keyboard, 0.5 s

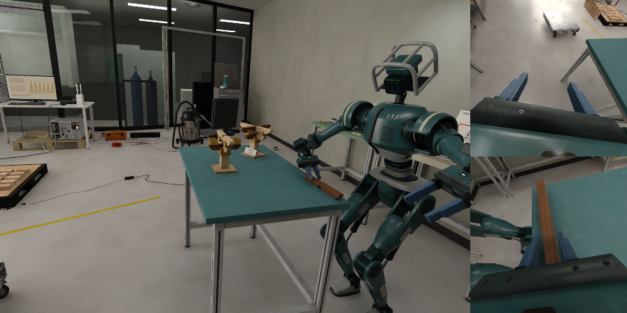R 431 487 1277, 27 63 -73, -94 0 -35, 37. L 444 274 563, -78 62 6, 9 1 100, 80. Base. Camera 1325, 2 30 95, 100 -5 0

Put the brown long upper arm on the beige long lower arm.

R> d8 f7 s19
